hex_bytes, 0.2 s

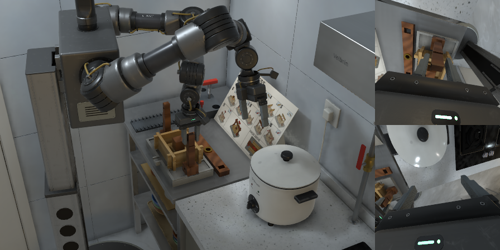R 222 906 1360, 17 94 -28, 43 -33 -84, 110. L 14 1122 1544, 0 100 1, -91 0 -42, 40. Base. Camera 1316, 0 56 83, 100 0 0

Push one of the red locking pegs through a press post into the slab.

8008008008008008000007F57FC6DB800800800A36800800800
